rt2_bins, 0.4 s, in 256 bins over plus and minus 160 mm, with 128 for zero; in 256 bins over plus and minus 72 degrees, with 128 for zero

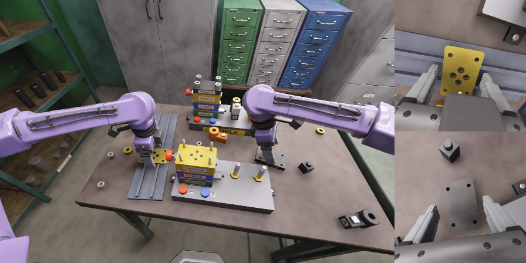R 479 -224 50, -15 -44 -89, -95 32 0, 78. L 443 185 34, 0 0 -100, -100 -3 0, 77. Base. Camera 129 6 516, 67 5 -74, 8 -100 0

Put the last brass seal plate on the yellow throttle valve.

0 128 128 128 128 128 128 45 128 128 128 128 128 128 154 128 128 128
